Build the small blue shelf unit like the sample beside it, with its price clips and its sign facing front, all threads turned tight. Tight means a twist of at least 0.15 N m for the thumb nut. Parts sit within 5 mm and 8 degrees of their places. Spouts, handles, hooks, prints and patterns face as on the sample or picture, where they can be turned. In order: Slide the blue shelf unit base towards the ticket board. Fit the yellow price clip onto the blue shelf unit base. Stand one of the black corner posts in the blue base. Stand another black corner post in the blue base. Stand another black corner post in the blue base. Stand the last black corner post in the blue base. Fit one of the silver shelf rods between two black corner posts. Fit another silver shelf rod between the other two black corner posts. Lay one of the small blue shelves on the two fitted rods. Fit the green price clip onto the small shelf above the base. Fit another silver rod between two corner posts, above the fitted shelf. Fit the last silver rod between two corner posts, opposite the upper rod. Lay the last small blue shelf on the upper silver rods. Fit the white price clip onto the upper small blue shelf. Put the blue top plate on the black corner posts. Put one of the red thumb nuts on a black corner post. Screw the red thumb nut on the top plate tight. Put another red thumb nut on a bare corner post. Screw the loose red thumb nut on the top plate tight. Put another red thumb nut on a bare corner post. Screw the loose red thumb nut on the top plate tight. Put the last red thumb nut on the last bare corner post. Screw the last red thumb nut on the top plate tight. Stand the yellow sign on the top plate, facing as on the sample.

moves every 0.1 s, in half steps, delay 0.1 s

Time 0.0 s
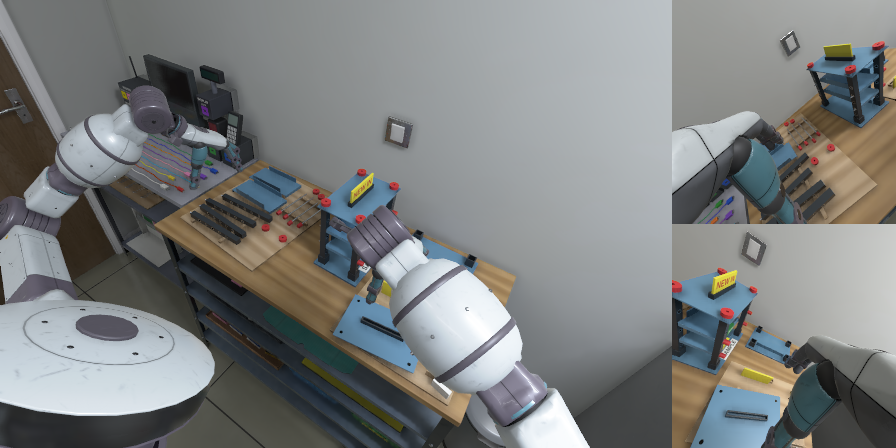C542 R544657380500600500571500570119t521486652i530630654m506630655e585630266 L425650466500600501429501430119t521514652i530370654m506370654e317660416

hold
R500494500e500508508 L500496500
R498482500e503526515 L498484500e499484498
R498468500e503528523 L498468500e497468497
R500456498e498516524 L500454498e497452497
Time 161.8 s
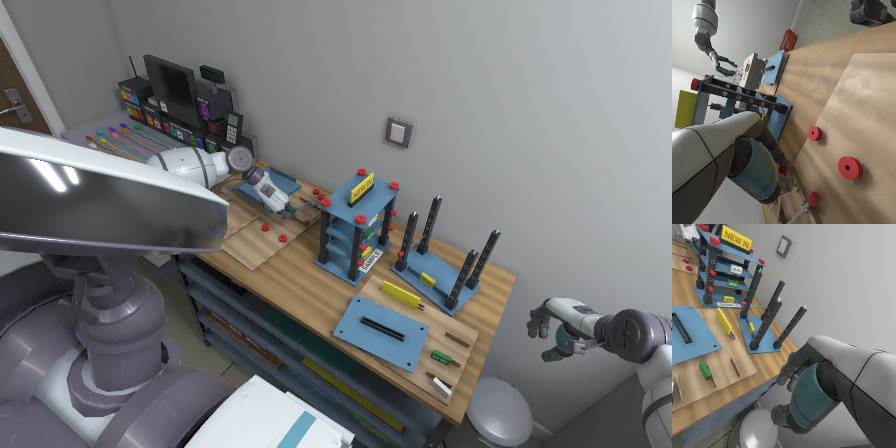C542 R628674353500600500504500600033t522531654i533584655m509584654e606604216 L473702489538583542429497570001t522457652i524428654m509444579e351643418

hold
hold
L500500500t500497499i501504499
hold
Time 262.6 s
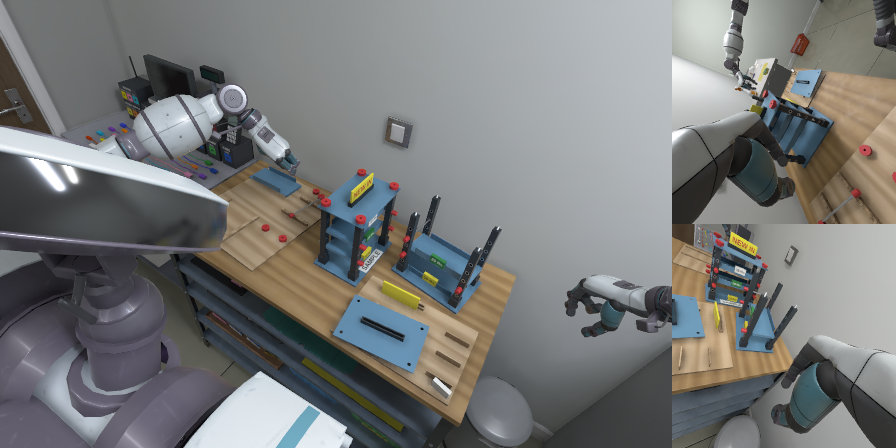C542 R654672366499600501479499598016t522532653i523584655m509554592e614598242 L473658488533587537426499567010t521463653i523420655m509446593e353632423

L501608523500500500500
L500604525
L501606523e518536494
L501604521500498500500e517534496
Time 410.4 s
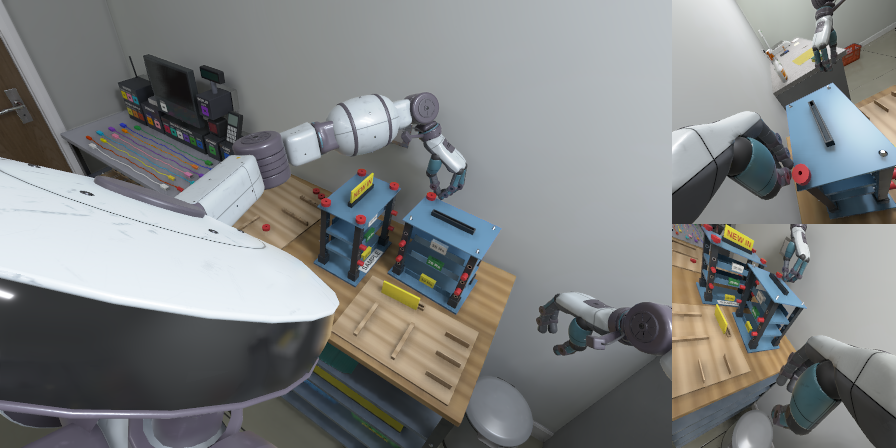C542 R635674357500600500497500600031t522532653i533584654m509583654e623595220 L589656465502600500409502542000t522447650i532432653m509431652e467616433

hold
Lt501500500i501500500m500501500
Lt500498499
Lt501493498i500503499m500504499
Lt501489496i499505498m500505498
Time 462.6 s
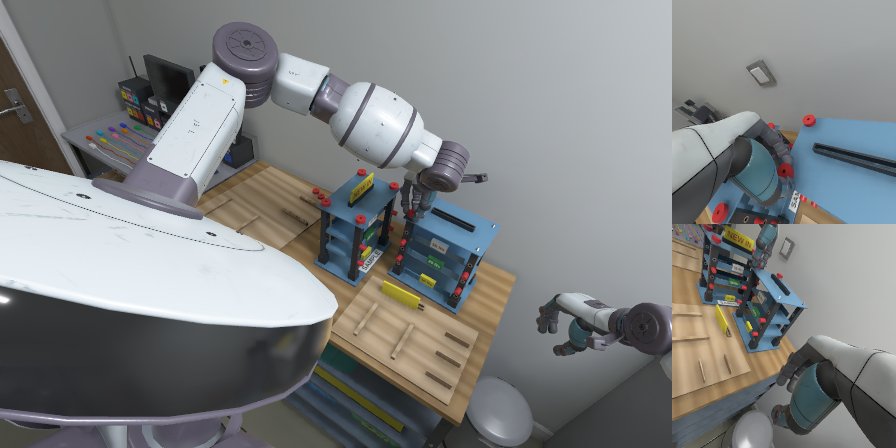C542 R635674356500600500497500600031t522532653i533584654m509583654e623594220 L566655439500600499510499401017t522462653i535424655m508425654e464560425

L498500500499604498500
L498500500499598498500e394530524
Re500504500 L498500500499594498500
L498500500497584497500
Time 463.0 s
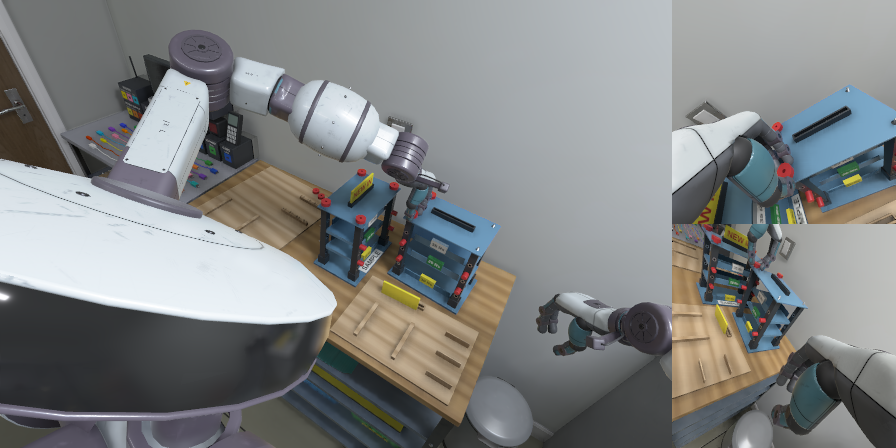C542 R635674356500600500497500600031t522532653i533584654m509583654e623594220 L566655439499600500440500420017t522462653i535424655m508425654e442566432

L498500500497574497500e444526509
L500498502497568497500
L500500500497564497500
L500500500497560497500
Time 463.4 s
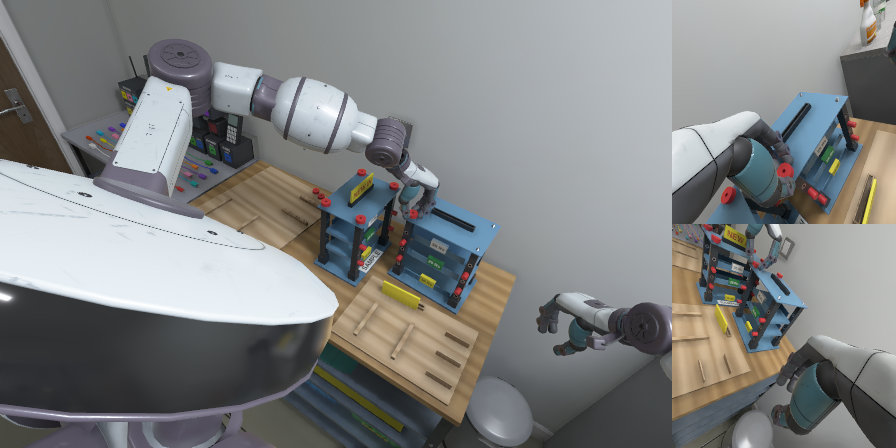C542 R635674356500600500497500600031t522532653i533584654m509583654e623595220 L566655439500600500407500463017t522462653i535424655m508425654e430571434

L500500500498560500500e486566515
L500500500498560500500e491594519
L500500500498562500500e500600516
L498500501498566500500
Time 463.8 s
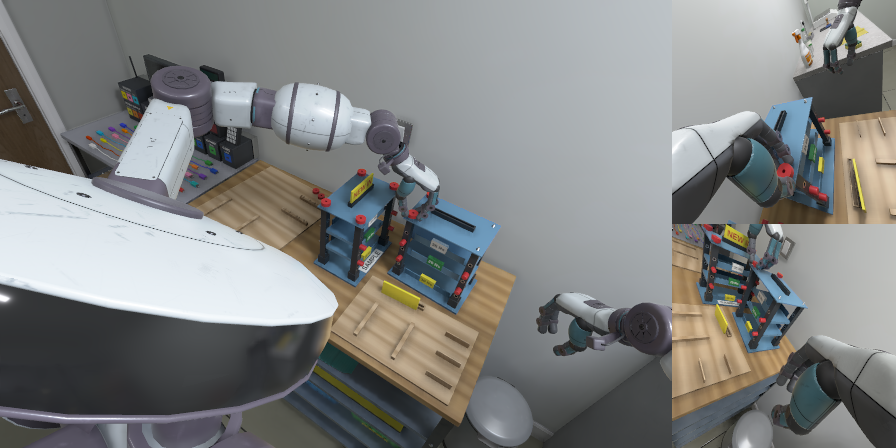C542 R635674356500600500497500600031t522532653i533584654m509583654e623595220 L566655439501600500400501507017t522462653i535425655m508425654e427584437

L498500500500572500500
L500498498500576500500
L500498498500586502500e576528500
L500498500500592502500
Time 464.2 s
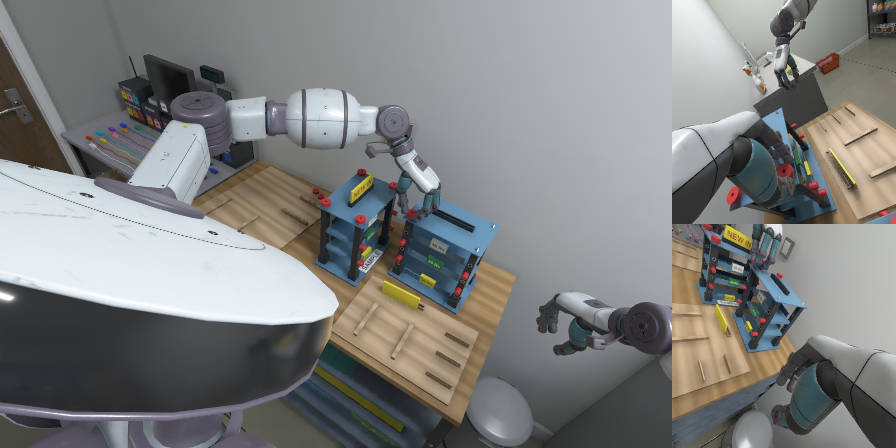C542 R635674356500600500497500600031t522532653i533584654m509583654e623595220 L565655439501600500418501557017t522462653i535425655m508425654e434598438

L502498499500566502500
L502498499500528502500
hold
hold
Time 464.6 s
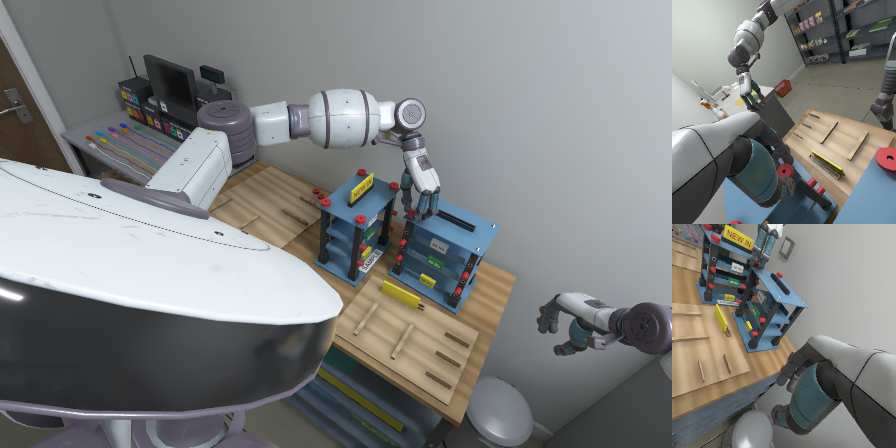C542 R635674356500600500497500600031t522532653i533584654m509583654e623595220 L566655439501600499445502584017t522463653i535425655m508425654e447602438

L498498500
hold
hold
hold
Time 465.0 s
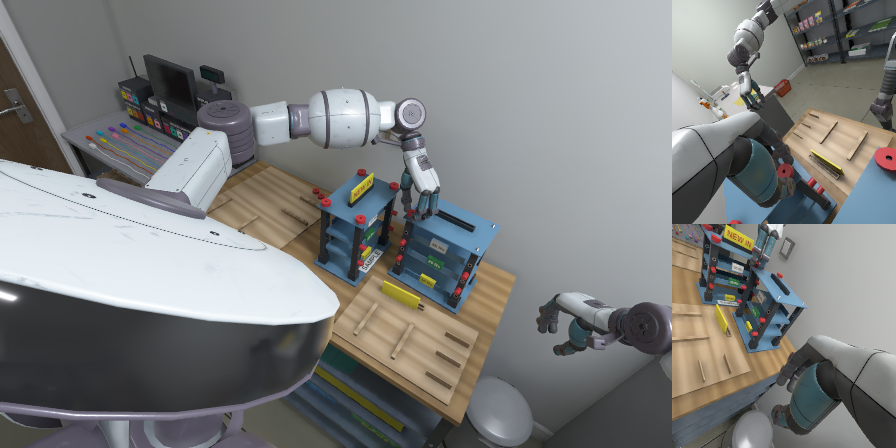C542 R635674356500600500497500600031t522532653i533584654m509583654e623595220 L565655440500600499445501584017t522463653i535425655m508425654e447601438

Lt500489497m501505498
L498496500t500495499i499503499m500502499
L498494500t500501500i500499500m499500500
L498492500m499499500
Li500499500m500499500
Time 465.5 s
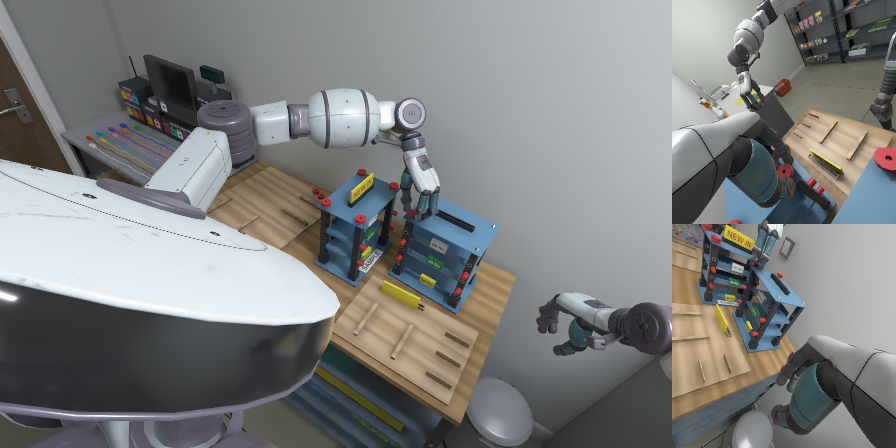C542 R635674356500600500497500600031t522532653i533584654m509583654e623595220 L565655440500600499445501584019t521464653i535424655m508425654e447601438

L498494500502496500500t501500500i500499500m501499500
L500498500502478500500t500502500i500498500m500498500e479488501
L500498500500458500500t500506500i500493500m500492500
L498498500500438500500t500508500i499492500m500491500e436480503
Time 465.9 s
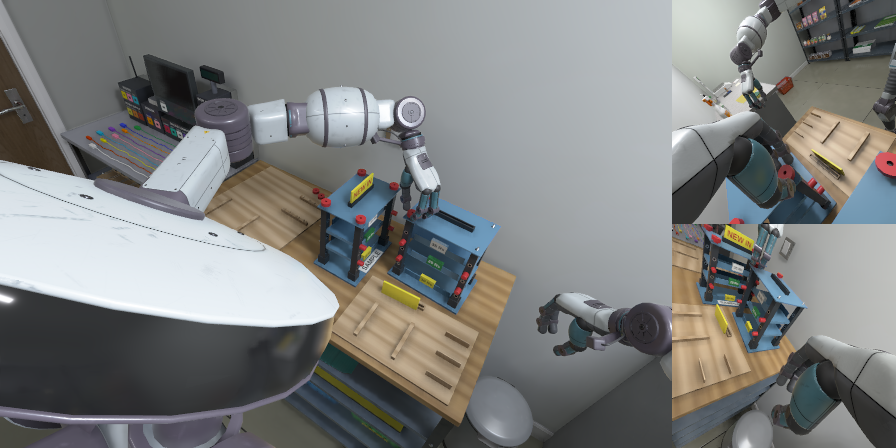C542 R635674356500600500497500600031t522532653i533584654m509583654e623595220 L565654439500600500440500580022t522465653i535423655m508423655e445600438

L496504499500422500500t500505500m501494500
L498500500500420498500t500501500e430468500
L498498500501426496500t500498500
L500498498500430498500
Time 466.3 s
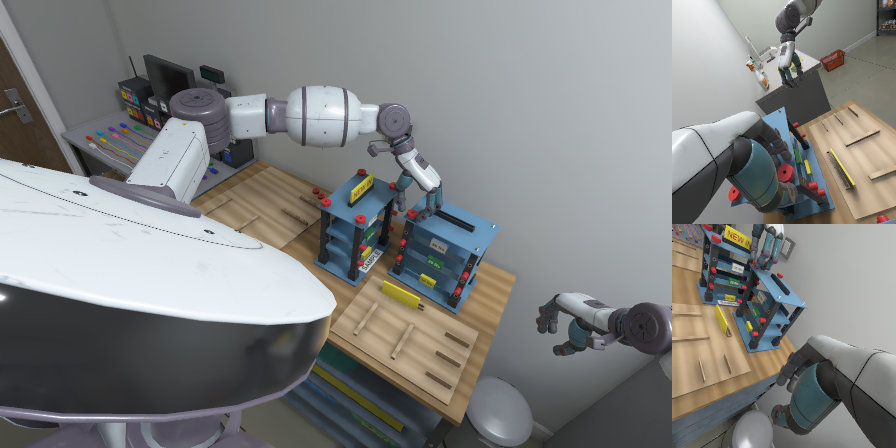C542 R635674356500600500497500600031t522532653i533584654m509583654e623594220 L565654440499600499408499540036t521471653i534415655m509415655e432595438

L500502498500432498500e468458494
L502500499500434498500
L500500498500434498500
L500498498502434499500e505482497
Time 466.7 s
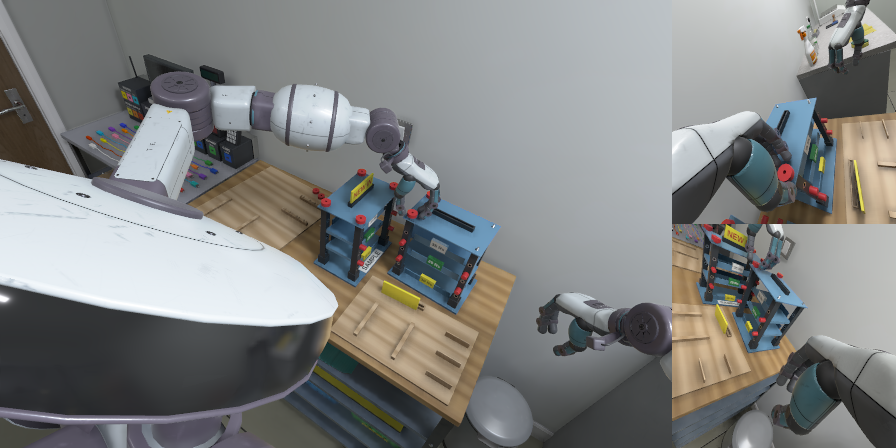C542 R635674356500600500497500600031t522532653i533584654m509583654e623595220 L565654439500600499400500491035t521470653i534415655m509415655e426586437

L500500500502432499500
L500502498502428500500
L502500499502420500500e546478497
L502500499502414500500
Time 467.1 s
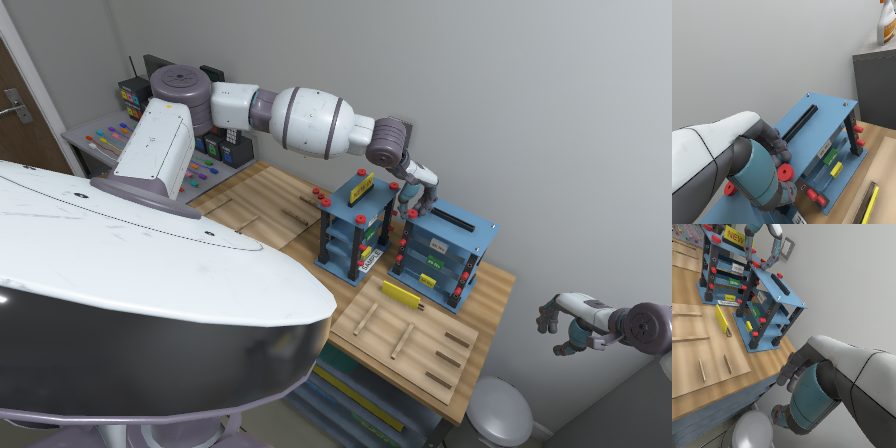C542 R635674356500600500497500600031t522532653i533584654m509583654e623595220 L565654439501600499417500444035t521470653i534415655m509415655e429583436

L502498500502408500500e580478492
L502502500501400502500e599480489
L504500501501398502500e609480483
L502500499501398504500
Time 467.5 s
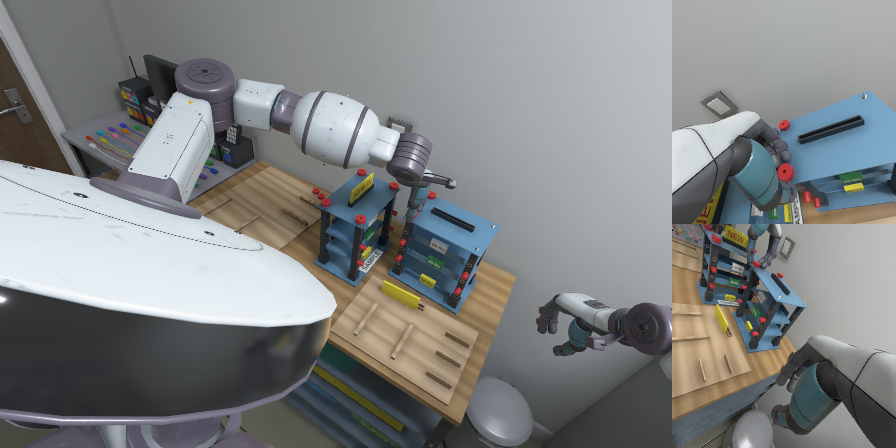C542 R635674356500600500497500600031t522532653i533584654m509583654e623595220 L565654439503600498471499404035t521470653i534415655m509415655e444579435

L502498500503396505500e608498477
L500504498501396504500e611482467
L502502499501398504500e607458456
L502496500501398504500e599444448
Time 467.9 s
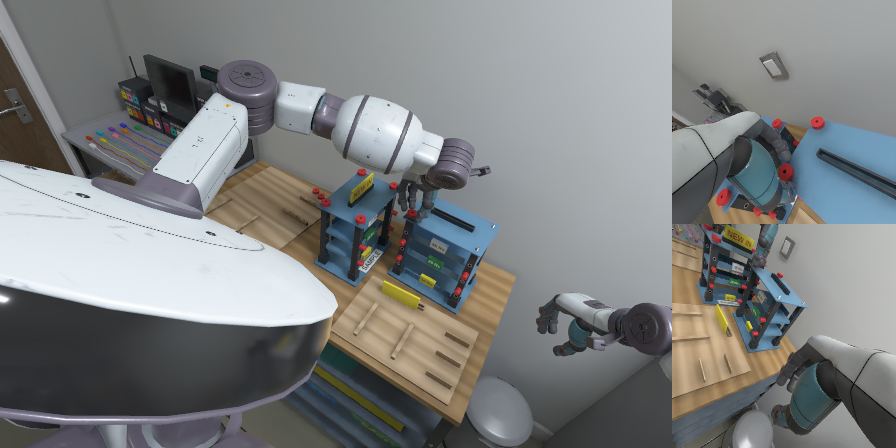C542 R635675356500600500497500600031t522532653i533584654m509583654e623595220 L566654439503600499544498410035t521470653i534415655m509415655e466577430

L500496500501396504500e588462451
L500496500501406502500e574474458
L500498502500444502500e544480471
L500500502500480502500
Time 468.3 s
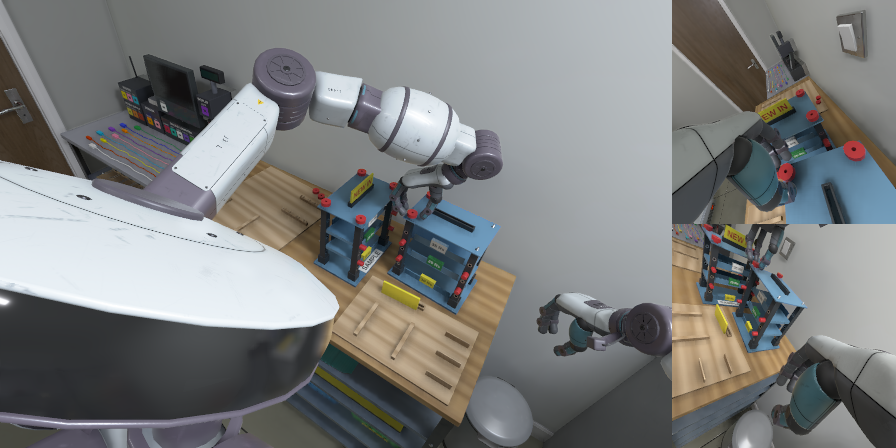C542 R635674356500600500497500600031t522532653i533584654m509583654e623595220 L566654439502600500593498463035t521470653i534415655m509415655e483569421

hold
hold
hold
hold
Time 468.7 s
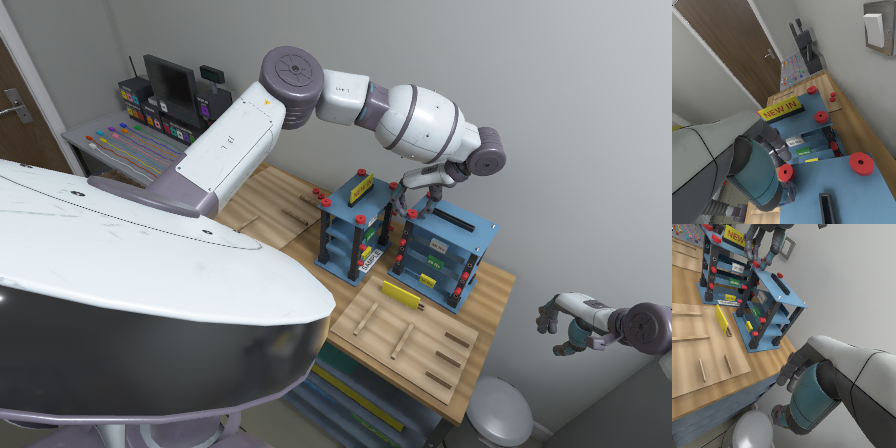C542 R635674356500600500497500600031t522532653i533584654m509583654e623595220 L566654439501600500596499471035t521470653i534415655m509415655e485568419

hold
hold
hold
L500502502t500499500i500504500m500502500
L500506502t500496500i500507500m500505500
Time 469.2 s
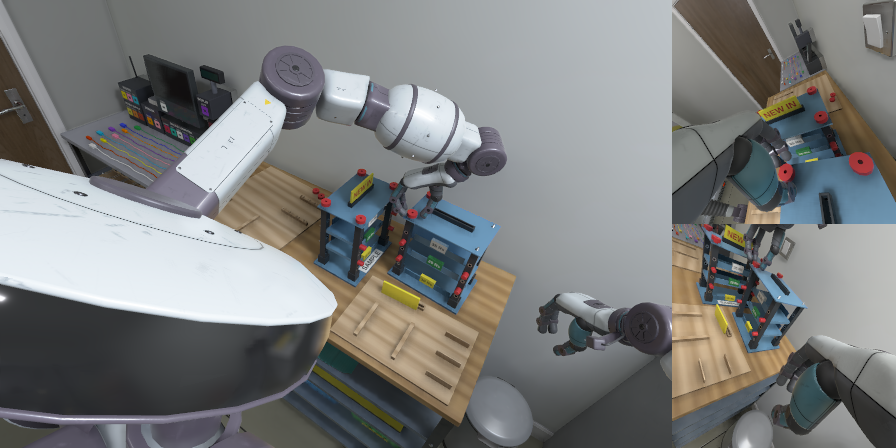C542 R635674356500600500497500600031t522532653i533584654m509583654e623594220 L566654439501600500596499471035t521470653i534415655m509415655e485568419

L500508502m500505500
Lt500496500i500507499m500505500
L500502500t500496500i500507499m500505500
Li500506500m500505500
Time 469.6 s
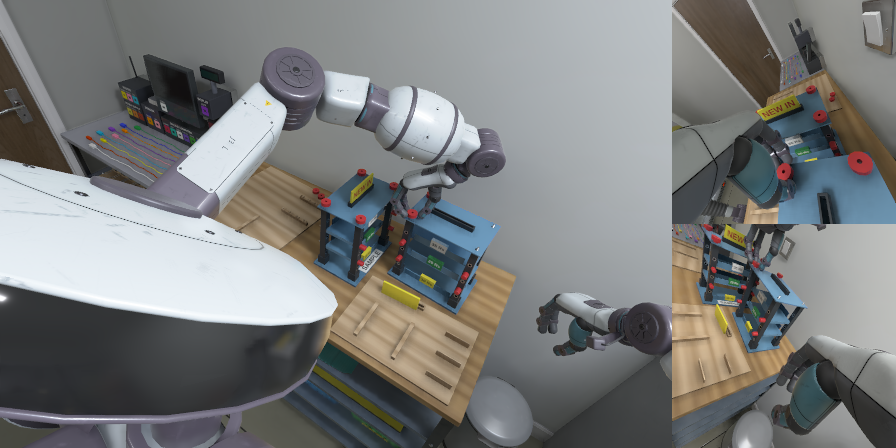C542 R635674356500600500497500600031t522532653i533584654m509583654e623594220 L566655439501600500596499471024t522465653i534423655m509420655e486568420

Lt500496500i499500500m500500499
L500500500500504500500t500497499i499501499m500501499
L502502500500522500500t500492498i499503498m500504498
L500500500500544500500t501488497i499507498m500507498
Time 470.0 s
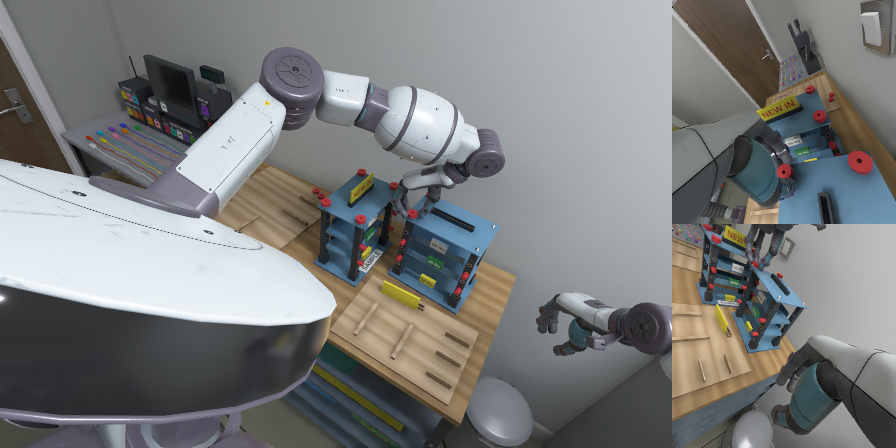C542 R635674356500600500497500600031t522532653i533584654m509583654e623594220 L566655439501600500595499468021t522464653i534424655m509422654e485568420

L499500498500572500500e461472509
L499500498500592500500t500488497i499508498m500507498
L498500500500602500500t500488497e425468519
L498500500500604500500
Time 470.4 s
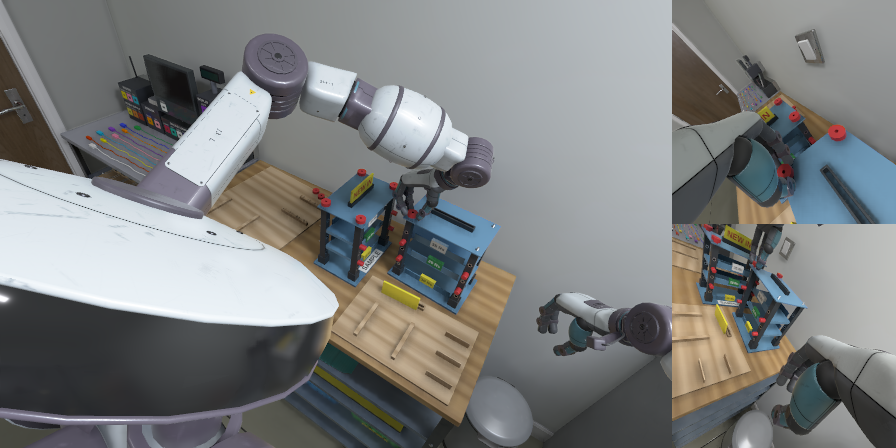C542 R635674356500600500497500600031t522532653i533584654m509583654e623595220 L566655439501600500563499423018t522463653i534425654m509423654e478564422

L498500500500606498500e401480526
L498500500499606498500
L497500497499604498500e390508529
L496500499499604498500
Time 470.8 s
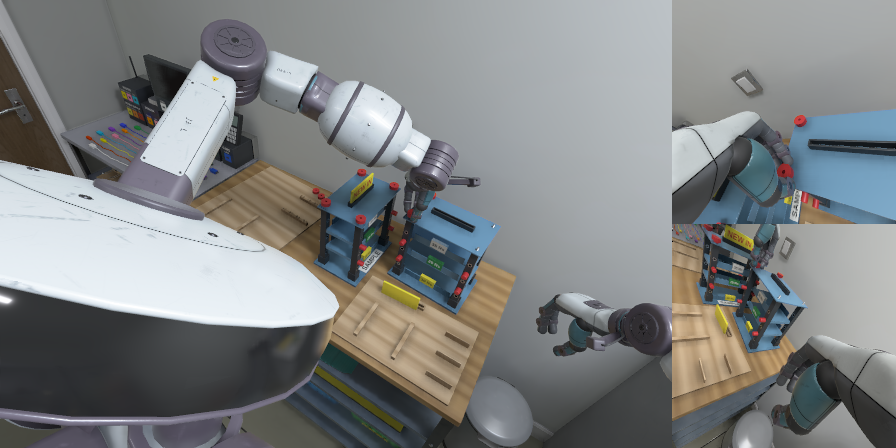C542 R635674356500600500497500600031t522532653i533584654m509583654e623595220 L566655439500600500491500400018t522463653i534425654m509423654e459560427

L496500499499600498500e398526523
L498502501499594498500
L498500500499584498500e429526514
L498500501497572497500
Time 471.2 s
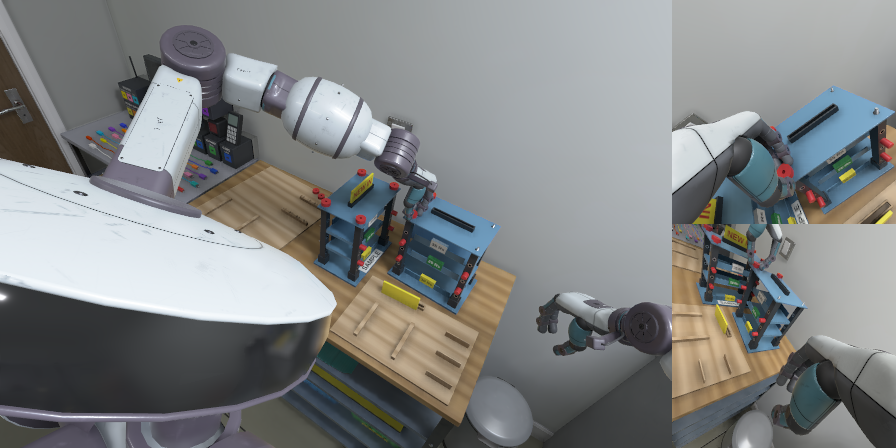C542 R635674356500600500497500600031t522532653i533584654m509583654e623594220 L566655439500600500428500431018t522463653i534425654m509423655e438564431

L498500501496566499500
L498500501498562500500e473526508
L500500502499560498500e478548513
L500500500497560497500e476584521
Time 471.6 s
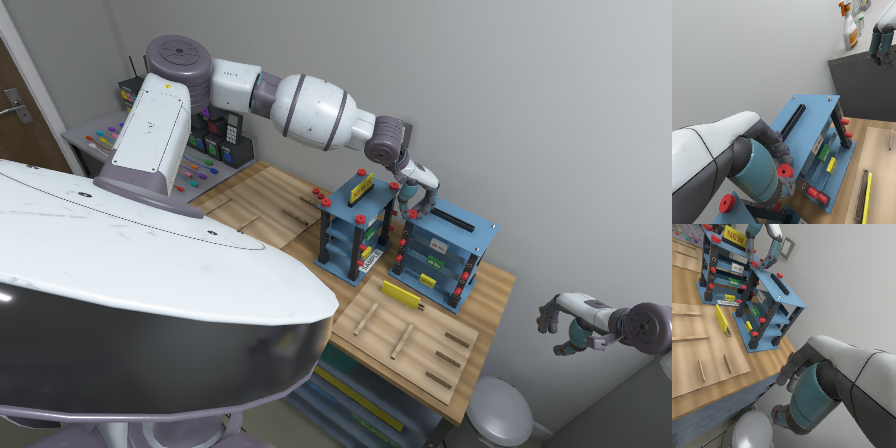C542 R635674356500600500497500600031t522532653i533584654m509583654e623595220 L565655439500600501404500472018t522463653i534425654m509423655e430569433

L500500500496562499500e484608523
L500500502498562500500
L500500502498566500500
L500500500498570500500
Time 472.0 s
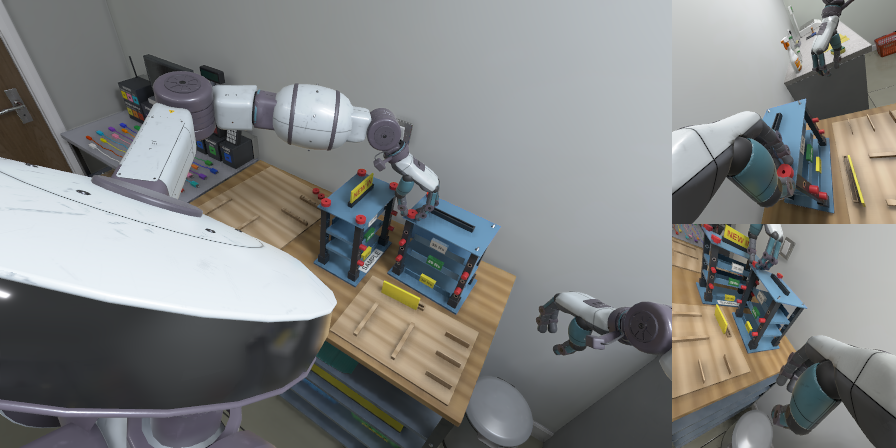C542 R635674357500600500497500600031t522532653i533584654m509583654e623594220 L565655439501600500402501518018t522463653i534426654m509423655e428587437

L500500500500574502500
L500500500500584502500
L502500500500592502500e592528495
L502500500500570500500
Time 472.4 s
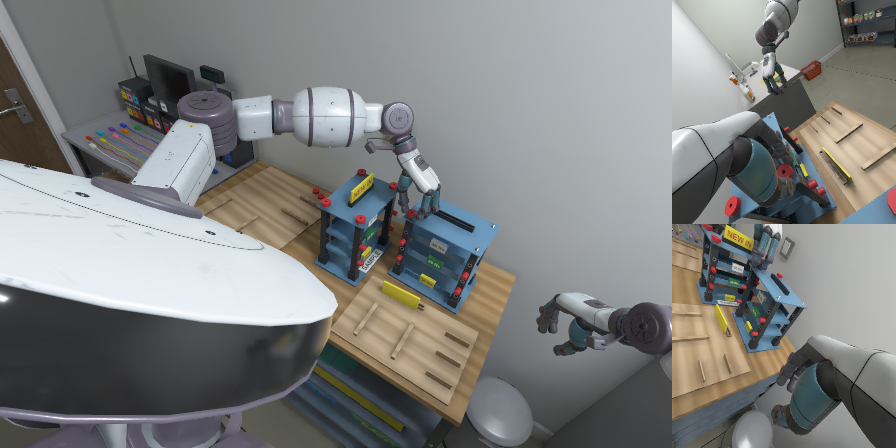C542 R635674356500600500497500600031t522532653i533584654m509583654e623594220 L565655440501600500428501569018t521463653i534426654m509423655e437597438

L502500500500532502500
hold
hold
L498498500t501488497i499506498m499506498
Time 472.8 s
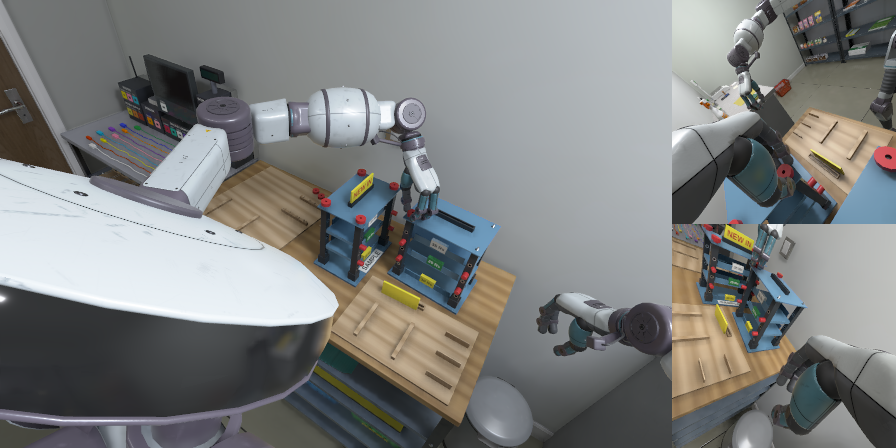C542 R635674356500600500497500600031t522532653i533584654m509583654e623594220 L565655440501600499445501584018t521463653i534426654m509423655e447599437

Lt501495499i499502499m500503499
L500496500t501500500i500499500m501500500
L500494500t500501500m500499500
L498494500t500501500m500499500
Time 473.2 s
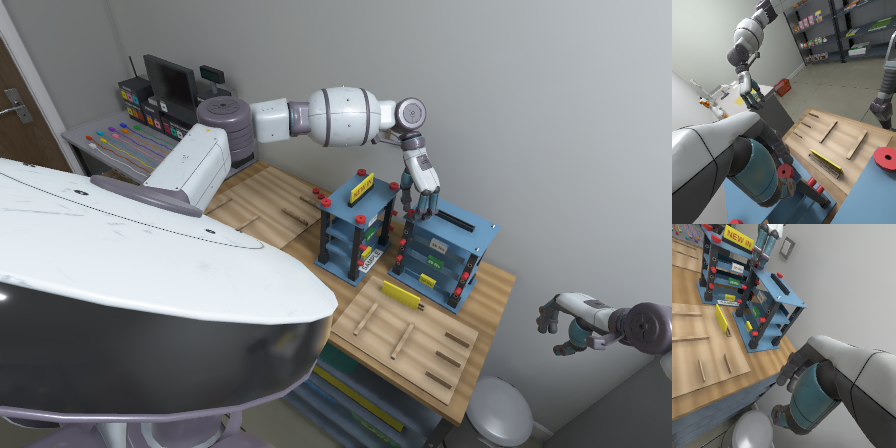C542 R635674356500600500497500600031t522532653i533584654m509583654e623594220 L565655440500600499445501584020t522464653i534424655m510422655e447599437

L498494500500496500500t500501500i500499500
L500496500500478500500t500502500i500498500m500498500
L500500500500458500500t500505500i500493500m500494499e455486506
L498500500500436500500t500506500i500492500m500493499
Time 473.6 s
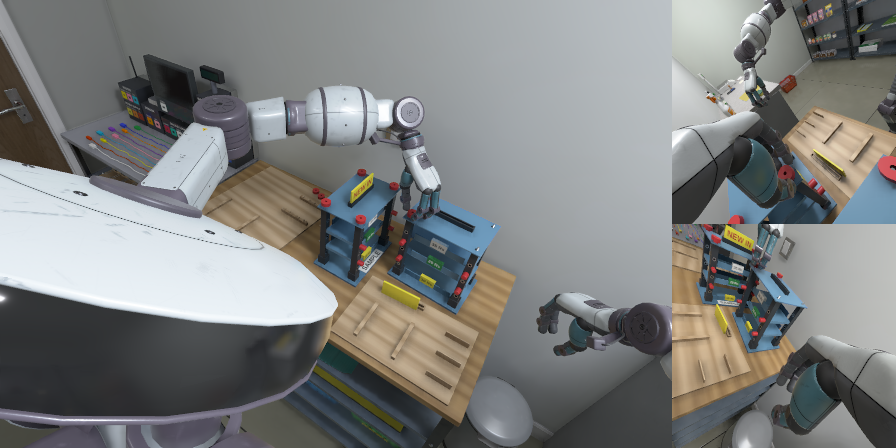C542 R635674356500600500497500600031t522532653i533584654m509583654e623594220 L565654440500600499436500577024t522466653i534423655m509420655e445599437

L496500499500422498500t500503500m500495500e425472503
L498494500500420498500
L499498498500426498500t500499500i499499500
L500504498500430498500e458460494
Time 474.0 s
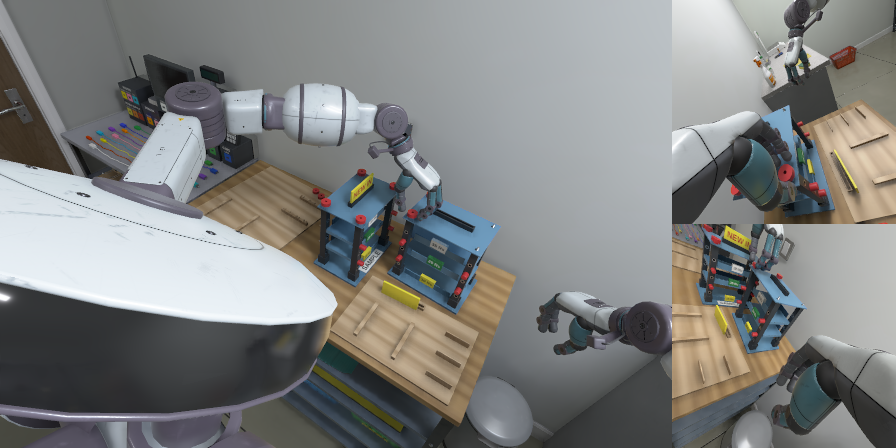C542 R635674356500600501497499600031t522532653i533584654m509583654e623595220 L565653440500600499406500533035t521470653i534416655m509414655e432592438

L502500499500434498500
L502498500500438498500
L500502500502438499500
L500500498502436499500e500490498
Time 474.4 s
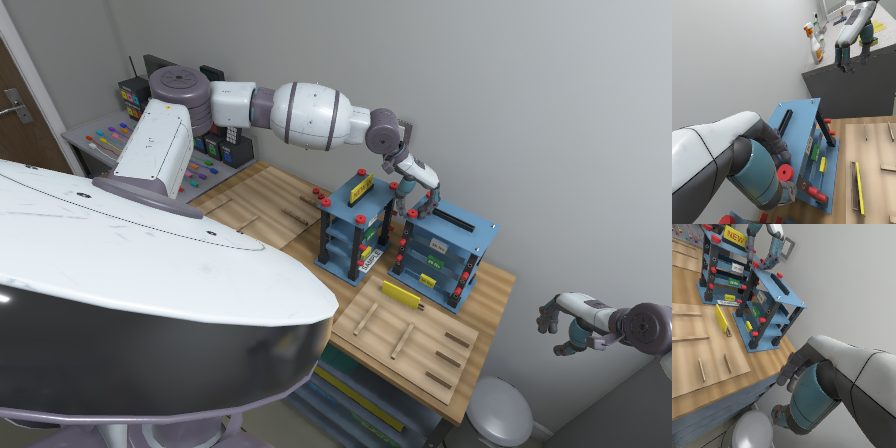C542 R635674356500600500497500600031t522532653i533584654m509583654e623595220 L565654439500600498401500486034t522469653i533415655m509414655e426584437

L500498498502434499500e508508502
L500502498502430500500
L502502500502422500500
L504498501502414500500e561480496
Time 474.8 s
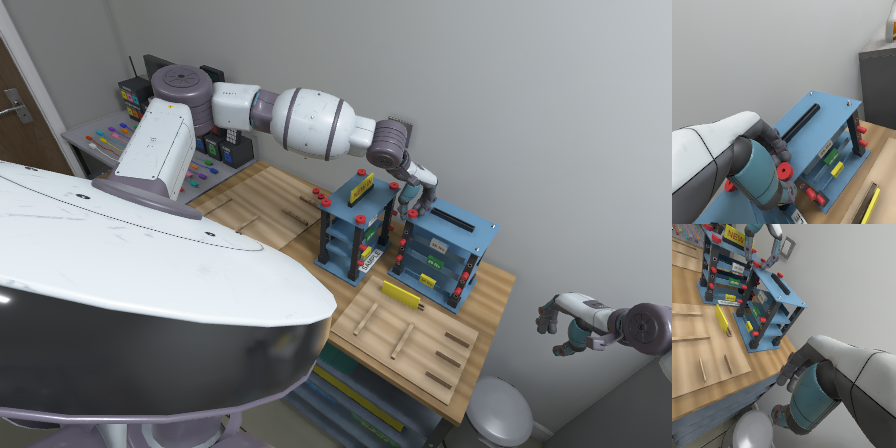C542 R635674356500600500497500600031t522532653i533584654m509583654e623595220 L565654439501600498420500440034t522469653i533415655m509414655e428584437

L504500499502408500500
L504498499501402502500e597476488
L502500499501398502500
L502498499503396503500e612486479
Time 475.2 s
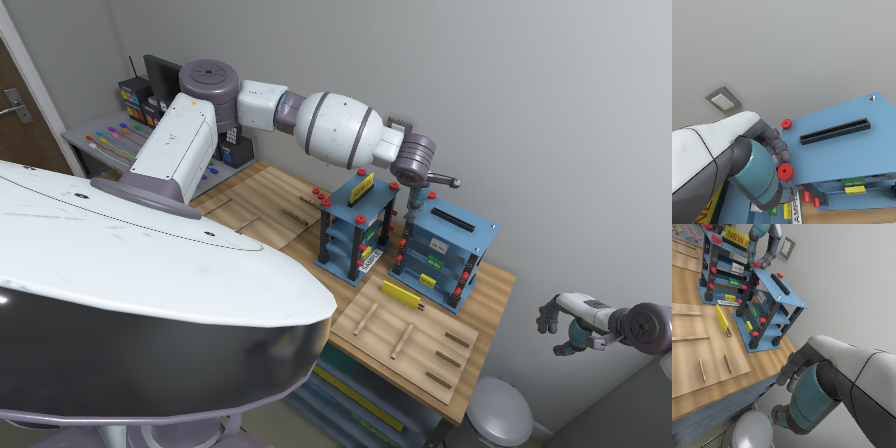C542 R635674356500600500497500600031t522532653i533584654m509583654e623595220 L565654439502600498477499403034t522469653i533415655m509414655e443580435

L502502500503396505500
L502500500501396504500e610486469
L502502499501396504500e610448452
L502498500501398504500e604436445
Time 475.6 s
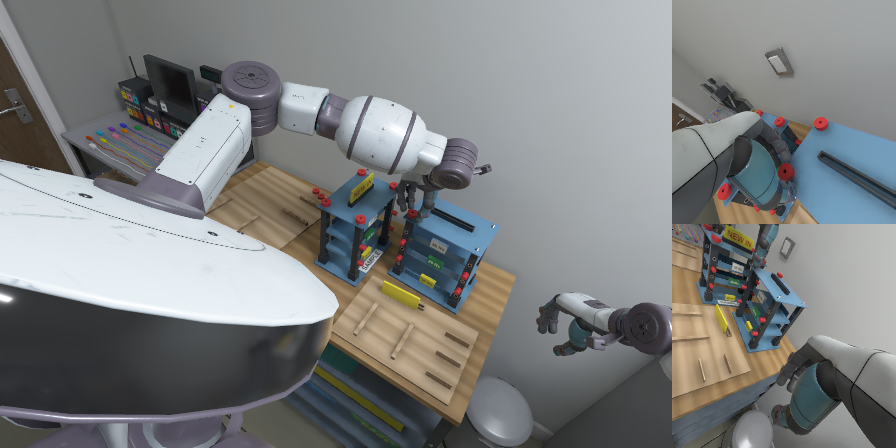C542 R635674356500600500497500600031t522532653i533584654m509583654e623595220 L566655439503600499551498414034t522469653i533415655m509414655e465578431

L502496500501398502500e590456450
L500498500500404502500e574476458
L500498502499438504500
L501496502500476502500
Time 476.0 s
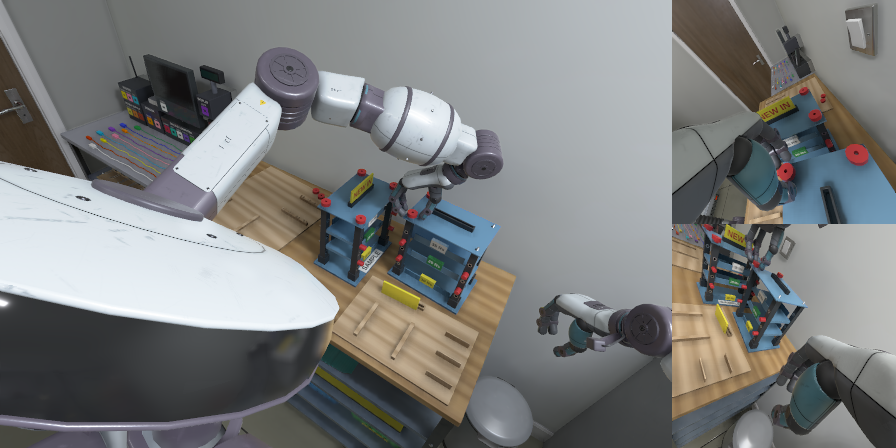C542 R635674356500600500497500600031t522532653i533584654m509583654e623595220 L566654439502600500594498467034t522469653i533415655m509414655e483569421

hold
L498500500
hold
hold
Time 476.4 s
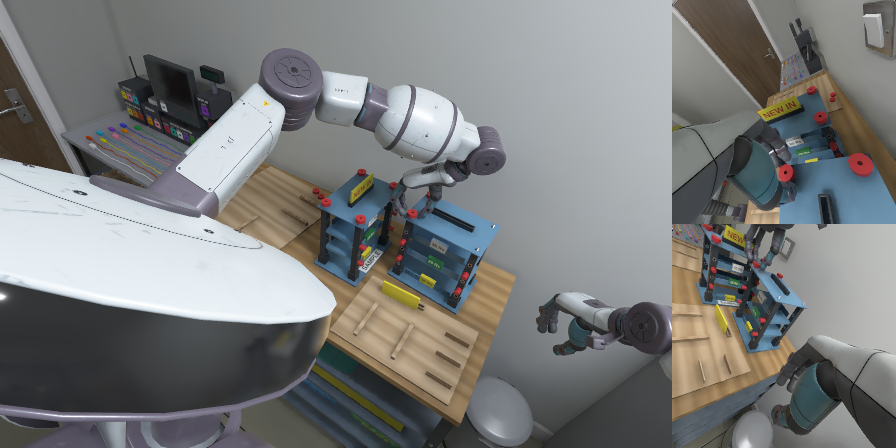C542 R635674356500600500497500600031t522532653i533584654m509583654e623594220 L566654439501600500596499471034t522469653i533415655m509414655e485569420

hold
hold
hold
hold
L500502500t500498500i500502500m500503500
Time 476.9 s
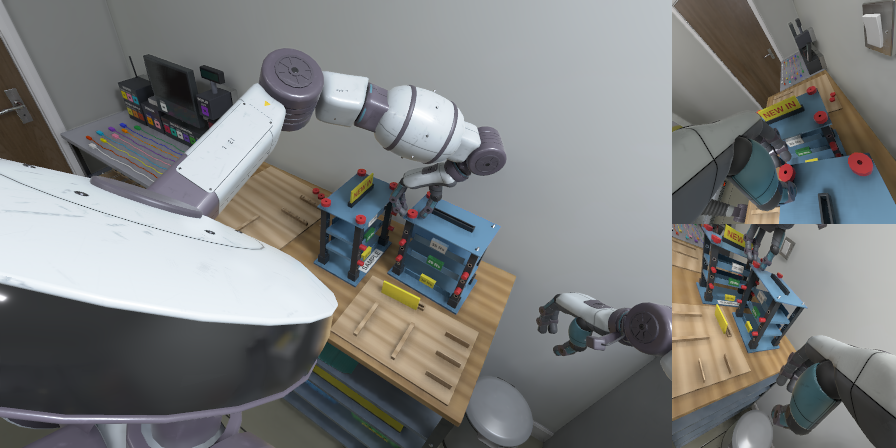C542 R635674356500600500497500600031t522532653i533584654m509583654e623594220 L566654439501600500596499471034t522469653i533415655m509414655e485569420

L501506502t500495500i500505500m500506500
L501508502t500495500
L500506502t500495500i500505500m500506500
L500504500t500496500i500505500m500506500
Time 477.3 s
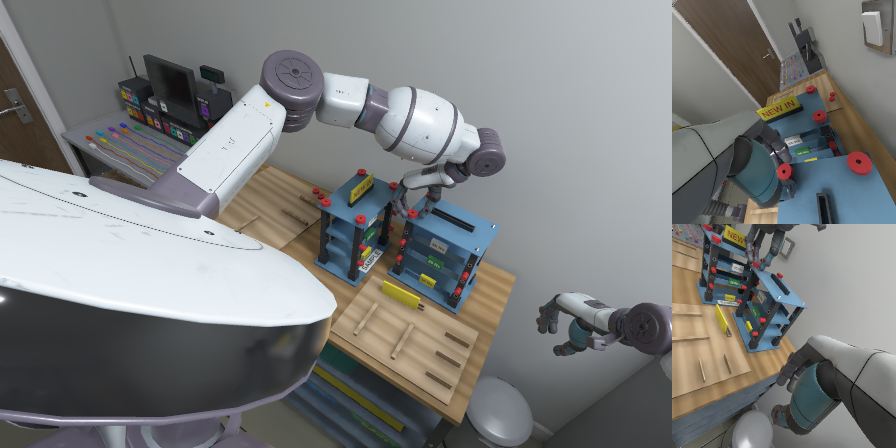C542 R635674356500600500497500600031t522532653i533584654m509583654e623594220 L566655439501600500596499471025t522465653i533420655m509420655e485570420

Lt500496500i500505500m500501500
L500500500t500501500i500505500m500500499
L500500500500504500500t500497499i500501499m500503498
L500502500500522500500t500492498i500503499m500507498e492486500
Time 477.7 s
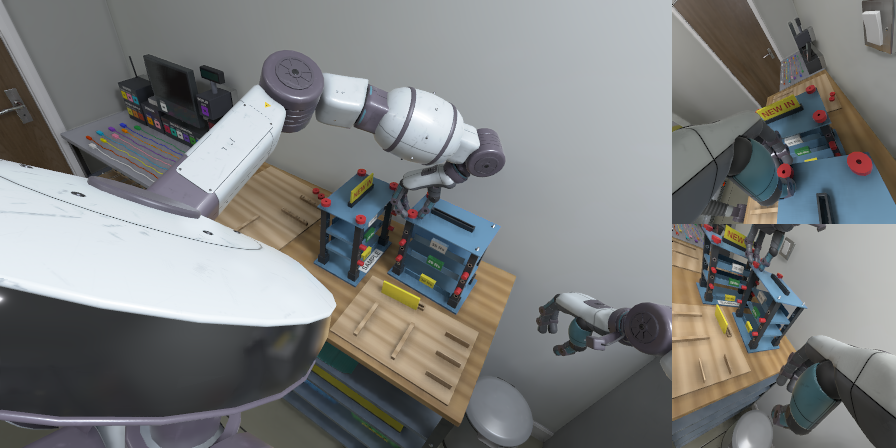C542 R635674356500600500497500600031t522532653i533584654m509583654e623594220 L566655439501600500596499471022t522464654i534424655m509421655e485570420

L500500500500544500500t501488497i499503498m500507498
L500500500500572500500i499504499
L500500500500592500500t500488497i499504499m499507498e441468515
L498500500500602500500t500487497i499505499
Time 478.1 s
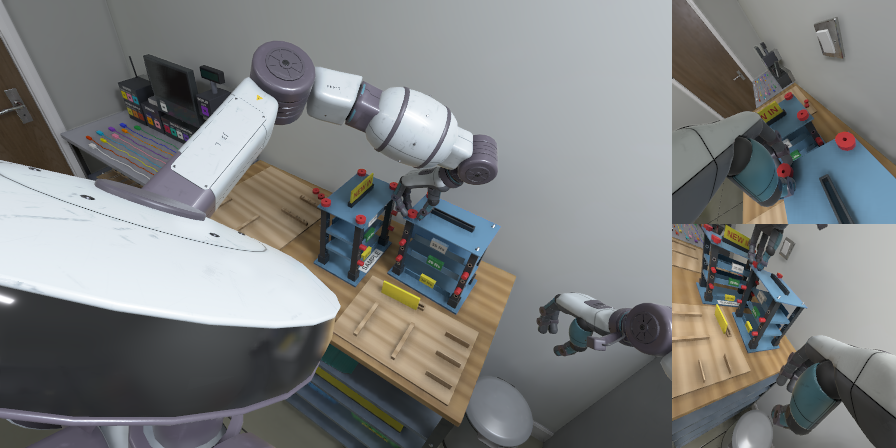C542 R635674356500600501497499600031t522532653i533584654m509583654e623595220 L566656439501600500577499436019t522463653i533424654m509422655e481566421

L498500500500604498500t500486496i499506498m499508497e414474523
L498500500500604498500
L496500499499604498500e393492528
L496500499499604498500
